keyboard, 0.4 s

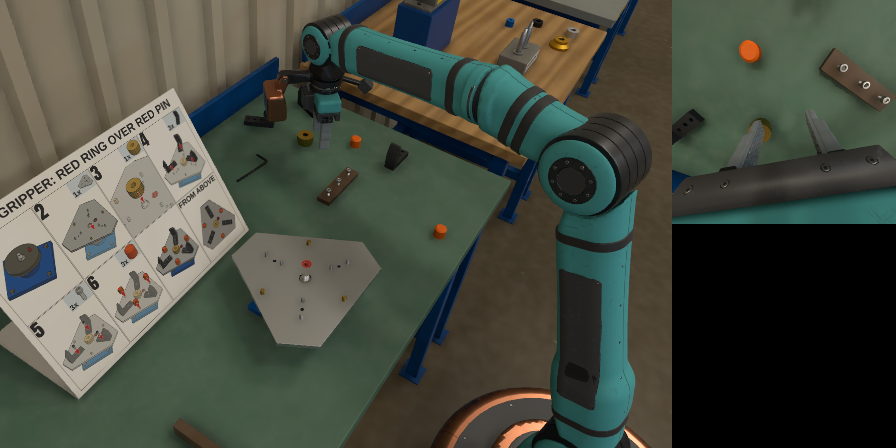R 32 775 1022, 0 100 0, 22 0 -98, 56. Base. Camera 832, 6 72 69, 100 -8 0

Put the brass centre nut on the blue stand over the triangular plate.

> a25 f4 w30
